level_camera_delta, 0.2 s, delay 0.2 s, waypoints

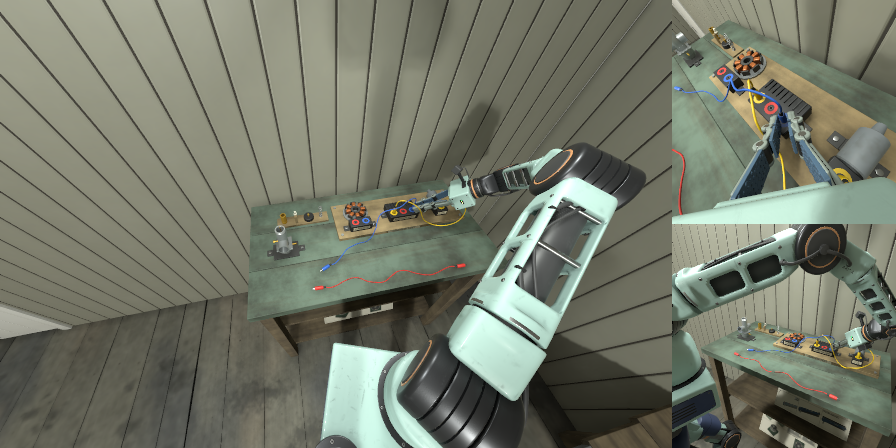R 316 611 593, -68 68 25, 36 1 93, 14. Base. Camera 682, 0 77 64, 100 0 0

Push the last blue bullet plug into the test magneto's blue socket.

R520450490499500500510 B500500500
